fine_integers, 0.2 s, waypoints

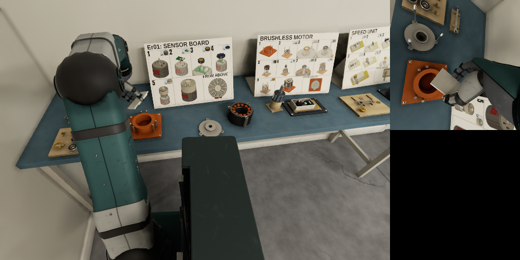R 162 -548 135, -48 8 -87, 73 -52 -45, 51, tips 15 14 124, 24 80 125, 7 80 125. Base. Head -92 48. Camera -63 94 641, -2 -67 -74, -100 4 0
16184,-54750,13505,-24296,-13354,5700,5073,1499,1396,12426,2395,7972,12507,659,7966,12544,0,0,0,-16074,8363

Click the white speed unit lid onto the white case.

14648,-52276,13168,-21608,-16005,6320,3597,1599,3098,12224,2295,7172,12507,627,7063,12346,7,0,-3,-16052,8370
